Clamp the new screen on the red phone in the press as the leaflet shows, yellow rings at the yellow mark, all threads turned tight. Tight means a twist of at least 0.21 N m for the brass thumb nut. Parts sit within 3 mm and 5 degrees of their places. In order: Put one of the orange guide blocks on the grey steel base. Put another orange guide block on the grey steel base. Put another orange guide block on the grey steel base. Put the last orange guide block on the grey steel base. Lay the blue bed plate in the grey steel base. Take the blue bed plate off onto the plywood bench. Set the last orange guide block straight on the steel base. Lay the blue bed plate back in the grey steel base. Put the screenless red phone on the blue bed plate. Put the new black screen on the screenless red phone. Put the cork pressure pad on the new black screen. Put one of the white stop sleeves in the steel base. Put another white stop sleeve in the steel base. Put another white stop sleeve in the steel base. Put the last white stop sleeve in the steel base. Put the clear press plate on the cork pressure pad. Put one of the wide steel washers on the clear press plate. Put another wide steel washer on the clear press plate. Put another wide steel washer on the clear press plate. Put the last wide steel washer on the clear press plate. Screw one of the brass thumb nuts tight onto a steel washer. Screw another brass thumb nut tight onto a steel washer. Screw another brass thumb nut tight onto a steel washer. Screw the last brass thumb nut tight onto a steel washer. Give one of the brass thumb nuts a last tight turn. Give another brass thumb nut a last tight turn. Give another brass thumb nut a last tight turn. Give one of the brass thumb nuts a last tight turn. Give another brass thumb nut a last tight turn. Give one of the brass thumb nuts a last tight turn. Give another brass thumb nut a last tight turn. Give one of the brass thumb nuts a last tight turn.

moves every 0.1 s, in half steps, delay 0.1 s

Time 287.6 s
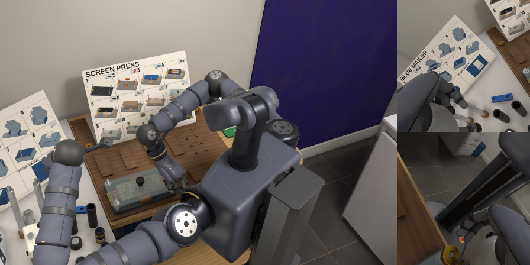C543 R504809513500600500586500448033t506522624i524570625m507570625r490541565l479540558e536744575 L431748462501600500555499416014t515473624i515433625m506457574r490460566l479461560e444734369

R526502522500482500500t510499501
R528502512500484500500t510504500
R529502500500484500500t508508500
R524502490501482498500t503510499
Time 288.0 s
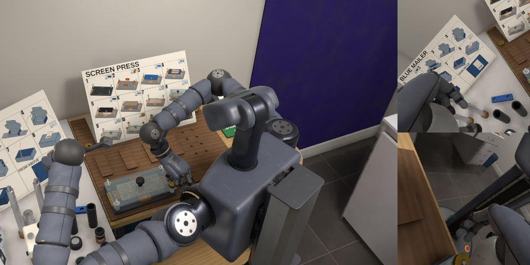C543 R509810517500600500591500459041t517514625i524570625m507570625r490541565l479540558e539744576 L431748463501600500555499416014t515473624i515433625m506457574r490460566l479461560e444734369

R517502482501482498500t500510499
R507502476500482500500t497509499e477492487
R498500474500482500500t494507499e472494481
R486498478500482500500t492502500e468498476
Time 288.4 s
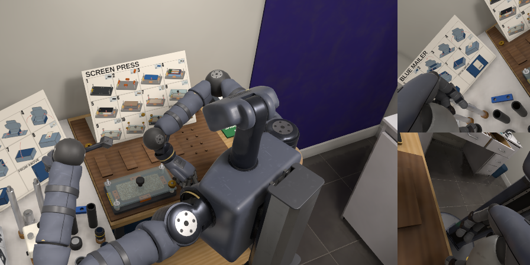C543 R512810514500600500596500472028t523527624i524570625m507570625r490541565l479540558e535743574 L431748463500600499554499416014t515473624i515433625m506457574r490460566l479461560e444734370

R477498484500484500500t491498500
R473500497500484500500t493495501
R472500505500482500500t495492501
R474498517499482502500t498489502
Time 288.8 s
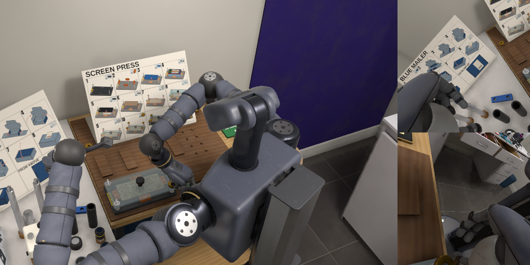C543 R508810511501600500599499484023t512533622i524570625m507570625r490541565l479540558e529743569 L432748462500600500555499416014t515473624i515433625m506457574r490460566l479461560e444734369

R476500525499484502500t501488502
R476502525502490501500t504488502
R478506519t507493502
R486506510t506498501
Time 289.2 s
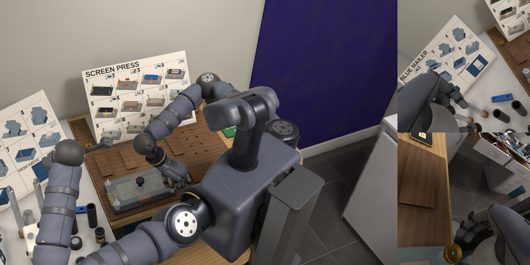C543 R504810515500600500600500494036t511520624i524570625m507570625r490541565l479540558e528743568 L431748462501600500555499416014t515473624i515433625m506457574r490460566l479461560e444734369

R495502504t503503500i499500500
Rt501505499r500500501l500499501
hold
hold
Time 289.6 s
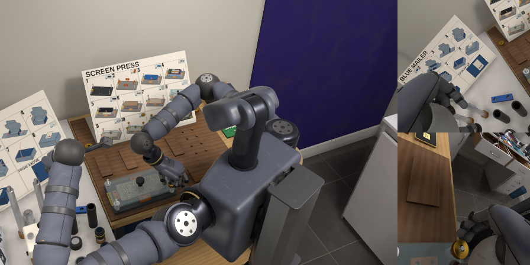C543 R502810516500600501600500494034t515522625i523570625m507570625r490541565l479539559e528743568 L431748462500600500555499416014t515473624i515433625m506457574r490460566l479461560e444734369

R512496508
R525494517
R529496517e524488521
R530500513t501504500
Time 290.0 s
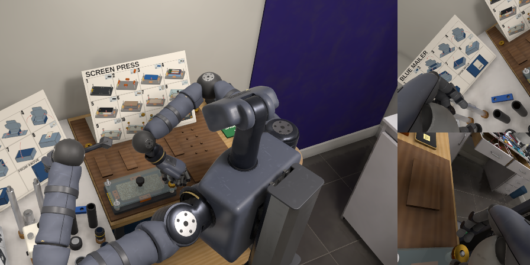C543 R505810518500600501600500494037t514518625i523570625m507570625r490540566l479539559e532742571 L431748462501600500555499416014t515473624i515433625m506457574r490460566l479461560e444734369

R529502503t501507500
R529502493t500509499
R526502483t498510499
R518502476t496509499
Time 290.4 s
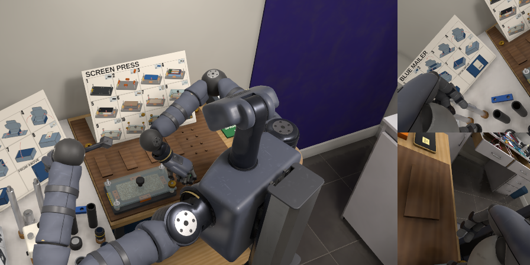C543 R511810519500600501600501494035t520521625i523570625m507570625r490540566l479539559e534742573 L431748463501600500555499416014t515473624i515433625m506457574r490460566l479461560e444734369

R507502471t493507499
R497502469t492503499
R486500474t493499499
R478498483t495496500
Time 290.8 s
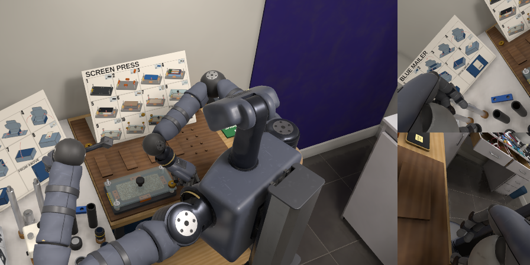C543 R512810513500600501600500494025t515530623i523570625m507570625r490540566l479539559e531743571 L431748462500600500555499416014t515473624i515433625m506457574r490460566l479461560e444734369

R474498495t498495501
R475498505t499493501
R478498512t502492501
R481500521t504491502e500492500
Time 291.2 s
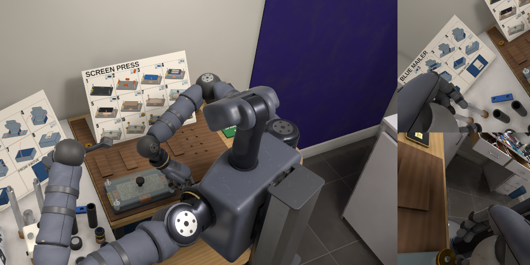C543 R507809512500600500600500494026t509529623i523570625m507570625r490540566l479539559e528743569 L431748462500600500555499416014t515473624i515433625m506457574r490460566l479461560e444734369

R491500528t507492502
R500502532t509494502
R513504528t510499501
R523504520t508503500
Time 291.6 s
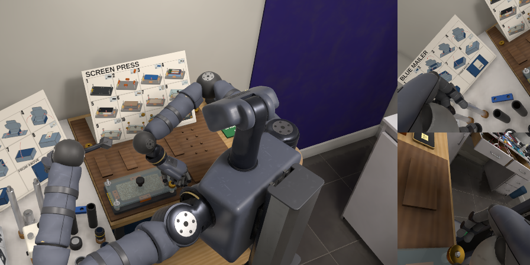C543 R505809517500600500600500494038t513517625i523570625m507570625r490540566l479539559e531742571 L431748462501600500555499416014t515473624i515433625m506457574r490460566l479461560e444734369

R526502508t504505500
R527502499t501506499
R524502490t499506499
R521502483t497506499
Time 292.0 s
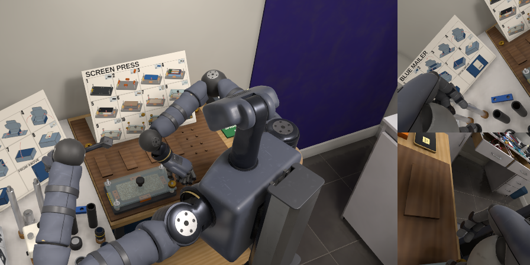C543 R510810519500600501600500494036t521520625i523570625m507570625r490540566l479539559e534743573 L431748462501600500555499416014t515473624i515433625m506457574r490460566l479461560e444734369

R511500476t495505499
R502500472t493503500
R490500472t491500500e478500483
R482500476t491497500e476494482
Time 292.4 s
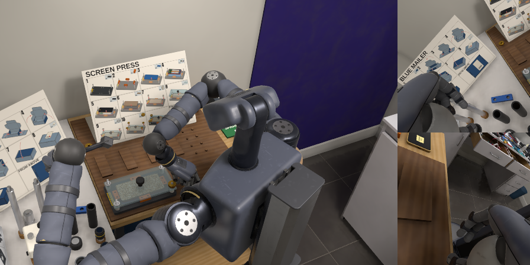C543 R512810515500600501600500494026t520529623i523570625m507570625r490540566l479539559e532743571 L432747463500600500555499416014t515473624i515433625m506457574r490460566l479461560e444733369

R476500486t492494501e481500485
R472498496t495491501e484500487
R471498507t498490502
R474498517t501489502
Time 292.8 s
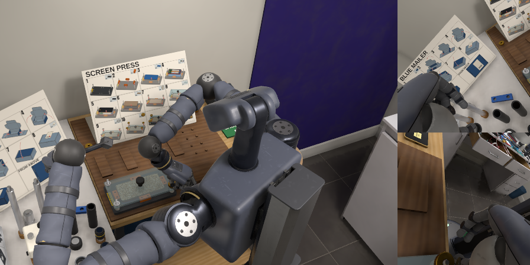C543 R508810512500600501600500494027t510528623i523570625m507570625r490540566l479539559e528743569 L431748462500600500555499416014t515473624i515433625m506457574r490460566l479461560e444734369

R484500523t504492502
R493500529t507494501
R505500528t507498500
R513500523t507502500
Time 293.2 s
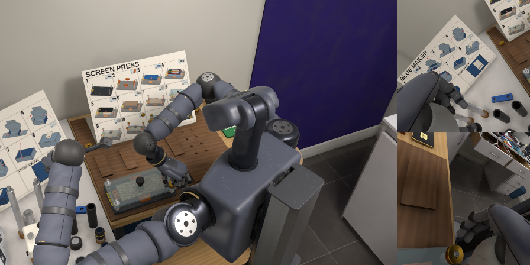C543 R505810516500600500600500494039t511516625i523570625m507570625r490540566l479539559e530743570 L431748462501600500555499416014t515473624i515433625m506457574r490460566l479461560e444734369

R522502514t505505500
R526502505t503507500
R525502495t501508499
R522502488t499508499
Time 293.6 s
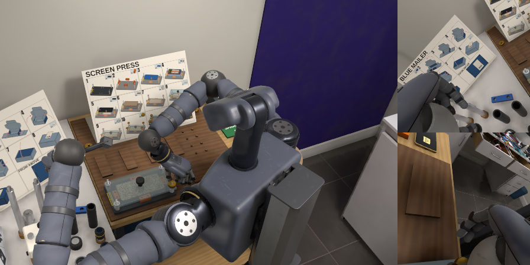C543 R509810519500600501600500494038t519518625i523570625m507570625r490540566l479539559e534743573 L431748462501600500555499416014t515473624i515433625m506457574r490460566l479461560e444734369

R518502481t496509499
R511502473t494508499e488496492
R498500470t492505499
R487500472t492500499
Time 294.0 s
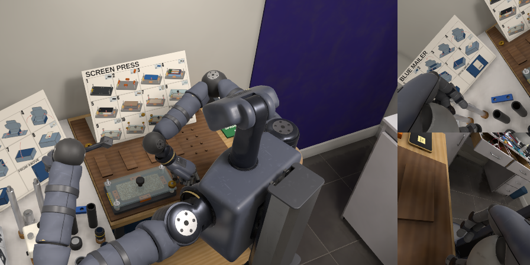C543 R513810515500600501600500494027t519529624i523570625m507570625r490540566l479539559e532742572 L431748463500600499555499416014t515473624i515433625m506457574r490460566l479461560e444734369

R480500479t494497500
R475498491t496494501
R473498501t498492501
R474498509t500491502
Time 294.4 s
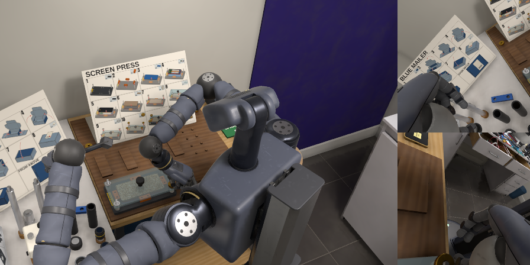C543 R509810512500600501600500494024t511531622i523570625m507570625r490540566l479539559e529743569 L431748462500600500555499416014t515473624i515433625m506457574r490460566l479461560e444734369

R472500510t503489502
R470500509t505489502
R478504514t507493501
R491506521t503500500
